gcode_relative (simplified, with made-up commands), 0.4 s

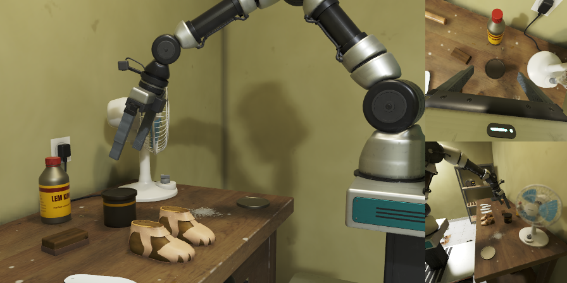R 638 136 1078, 40 8 -91, 22 -98 0, 128. Camera -40 1036 1256, 43 -89 -14, -90 -44 0

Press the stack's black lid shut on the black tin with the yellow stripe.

M2
